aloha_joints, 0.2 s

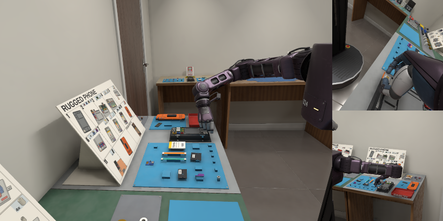R joints 73 63 -91 100 118 -66 -67, 394 -200 33, -17 -2 -99, -9 100 0, 6, tips 15 25 90, 15 50 92, 6 38 54, -9 35 48, -18 34 44. Torso joints 617. Base. Camera 432 606 411, 18 -93 -32, -98 -18 -4
[1.272, 1.097, -1.580, 1.741, 2.065, -1.160, -1.167, 0.07, 0.015, 0.025, 0.090, 0.015, 0.050, 0.092, 0.006, 0.038, 0.054, -0.009, 0.035, 0.048, -0.018, 0.034, 0.044, 0.617, 0.000, 0.000, 0.000]

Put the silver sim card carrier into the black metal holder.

[1.266, 1.099, -1.582, 1.739, 2.065, -1.159, -1.174, 0.00, 0.015, 0.030, 0.088, 0.016, 0.045, 0.089, 0.006, 0.038, 0.054, -0.009, 0.036, 0.048, -0.018, 0.034, 0.044, 0.617, 0.000, 0.000, 0.000]
